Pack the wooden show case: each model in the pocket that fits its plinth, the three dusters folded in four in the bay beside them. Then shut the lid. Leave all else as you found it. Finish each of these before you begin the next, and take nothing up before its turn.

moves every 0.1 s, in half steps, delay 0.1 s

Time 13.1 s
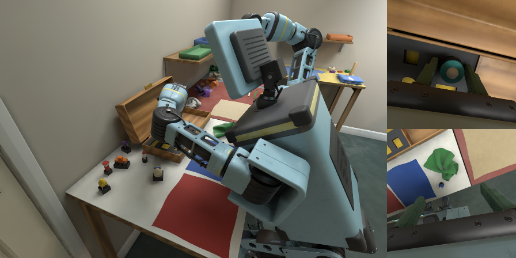C533 R560567484499600500553500585110e633532497 L471637470476597510537500593054e479583388

L503474500
L506456499
L508446499
L507442497e508466499
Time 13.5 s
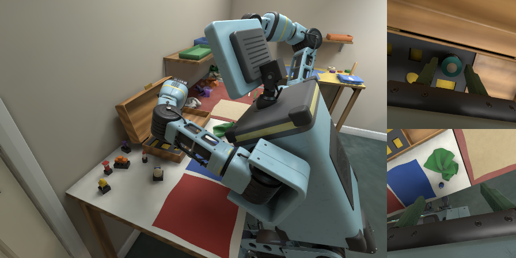C533 R560567484499600500553500585110e633532497 L472629470476597510537500593054e479579388

L507448497e509468501
L504468498e506480502
hold
hold
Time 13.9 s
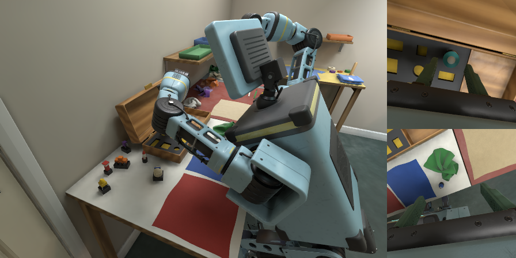C533 R560567484499600500553500585110e633531497 L472621469476597510537500593054e480575387

L500500497500500500503
L500494483498504499500
L496488463498510499500
L491482440500516497500
